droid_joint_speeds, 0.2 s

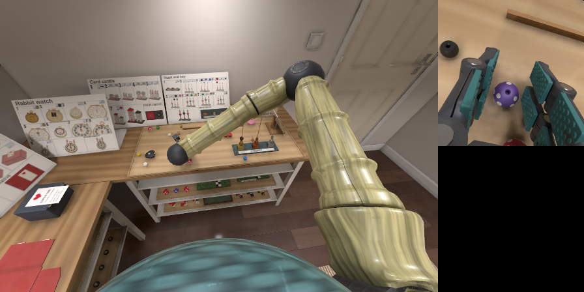R joints 104 14 58 116 40 74 119, 725 96 43, 74 1 -67, 1 -100 -1, 37. Torso joints 575. Base. Head -7 45. Camera 131 -10 651, 70 -9 -71, -12 -99 0

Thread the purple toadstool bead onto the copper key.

[0.00, 0.00, 0.00, 0.00, 0.00, 0.00, 0.00, 0.81, 0.000, 0.000, 0.000, 0.00, 0.00, 0.00]
